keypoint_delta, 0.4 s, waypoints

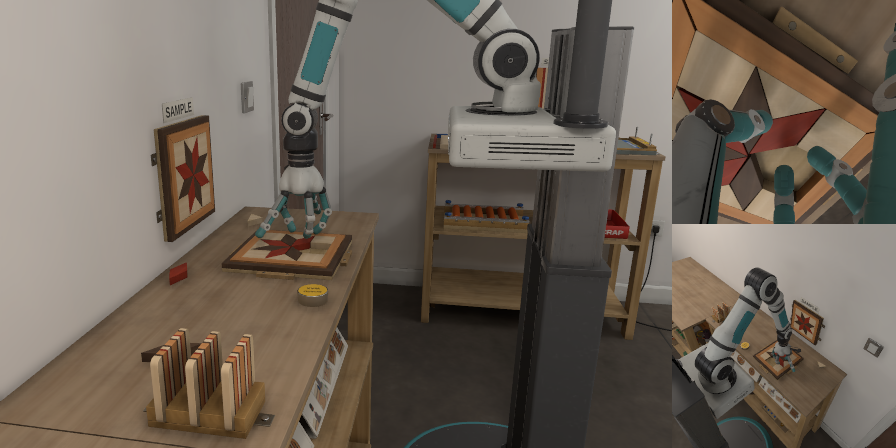R -77 412 1282, 1 100 -1, 83 -1 -55, 43, tips 0 -30 147, 110 -36 132, 17 24 146, -17 24 147, -109 -36 132. Base. Camera 465, 0 30 95, 100 0 0

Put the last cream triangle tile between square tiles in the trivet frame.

R500488500497501502505501497t500501500i504499496m500500500r500500500l497499498 B500500500
